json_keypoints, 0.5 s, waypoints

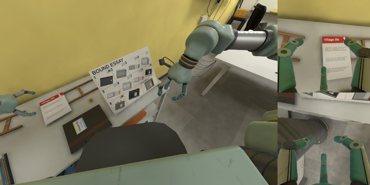R 356 -183 995, -7 26 -96, 20 -94 -27, 64, tips 0 -40 146, 34 20 147, -35 20 146. L 464 585 892, 54 18 -82, 78 -47 41, 119, tips 0 68 147, 59 -34 147, -58 -34 147. Base. Head -8 51. Camera 100 -10 1340, 62 -9 -78, -14 -99 0
{"right": {"points": [363.9, -214.6, 1110.2, 347.7, -143.6, 1006.0, 364.4, -222.8, 983.3], "thumb": [0.0, -39.8, 146.4], "index": [34.5, 20.2, 146.8], "middle": [-34.9, 20.1, 146.4]}, "left": {"points": [398.6, 563.6, 990.9, 518.0, 552.2, 921.1, 409.5, 618.3, 863.8], "thumb": [0.0, 67.7, 146.9], "index": [58.8, -34.1, 146.9], "middle": [-58.2, -33.7, 146.8]}, "base": [0.0, 0.0, 0.000], "head": [-0.141, 0.889]}

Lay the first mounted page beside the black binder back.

{"right": {"points": [363.5, -214.4, 1110.4, 346.8, -143.7, 1006.2, 364.1, -222.2, 983.6], "thumb": [0.0, -39.5, 146.4], "index": [34.2, 19.4, 146.1], "middle": [-35.1, 19.7, 146.4]}, "left": {"points": [464.7, 504.4, 991.2, 582.1, 480.5, 921.2, 480.8, 557.4, 864.0], "thumb": [0.0, 68.2, 146.9], "index": [58.2, -33.7, 146.5], "middle": [-58.5, -34.0, 146.7]}, "base": [-11.6, 13.2, 0.084]}
